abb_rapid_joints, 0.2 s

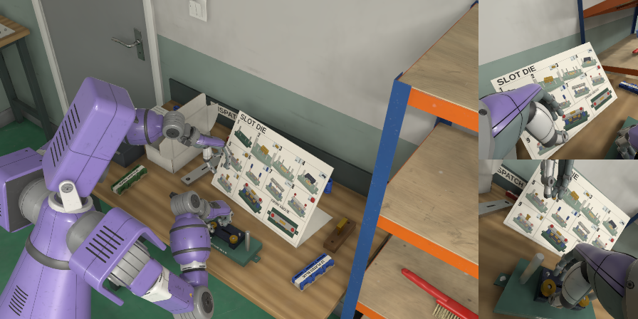R joints 46 16 -37 116 -7 -97 51, 495 -95 67, 7 -2 -100, 96 -26 8, 32, tips 13 21 125, 24 68 125, 6 66 124, -10 40 66. L joints 100 30 -77 84 70 -49 38, 614 -6 185, -6 -33 -94, -92 39 -8, 29, tips 15 -25 125, 24 -69 125, 6 -69 125, -10 -40 66. Torso joints 442. Base. Camera -361 -878 1398, 58 47 -67, 63 -78 -1
T_ROB_R: MoveAbsJ [45.8,16.4,-37.3,115.7,-7.1,-97.1,50.9], vmax, fine, tool0;
T_ROB_R: g_MoveTo 31.5;
T_ROB_R: Set_thumb [12.9,20.6,124.8];
T_ROB_R: Set_index [23.7,67.8,124.8];
T_ROB_R: Set_middle [6.2,66.5,124.5];
T_ROB_R: Set_ring [-10.2,40.4,65.6];
T_ROB_L: MoveAbsJ [100.3,29.9,-77.2,84.2,69.8,-49.4,37.9], vmax, fine, tool0;
T_ROB_L: g_MoveTo 28.6;
T_ROB_L: Set_thumb [14.8,-25.1,124.6];
T_ROB_L: Set_index [23.7,-68.9,125.4];
T_ROB_L: Set_middle [6.3,-68.5,125.2];
T_ROB_L: Set_ring [-9.9,-40.4,65.8];
Set_torso [441.9];
Set_base [0.0,0.0,0.0];

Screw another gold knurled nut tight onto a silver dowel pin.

T_ROB_R: MoveAbsJ [47.1,14.1,-38.4,113.5,-8.3,-97.1,51.3], vmax, fine, tool0;
T_ROB_R: g_MoveTo 28.5;
T_ROB_R: Set_thumb [15.5,25.2,124.1];
T_ROB_R: Set_index [23.8,67.3,124.8];
T_ROB_R: Set_middle [6.2,68.6,125.1];
T_ROB_R: Set_ring [-10.2,40.4,64.8];
T_ROB_L: MoveAbsJ [100.2,29.8,-77.2,83.9,70.0,-49.3,37.6], vmax, fine, tool0;
T_ROB_L: g_MoveTo 28.2;
T_ROB_L: Set_thumb [14.6,-25.6,124.4];
T_ROB_L: Set_index [23.7,-69.1,125.5];
T_ROB_L: Set_middle [6.3,-68.7,125.2];
T_ROB_L: Set_ring [-9.9,-40.5,65.3];
Set_base [0.2,0.0,0.0];
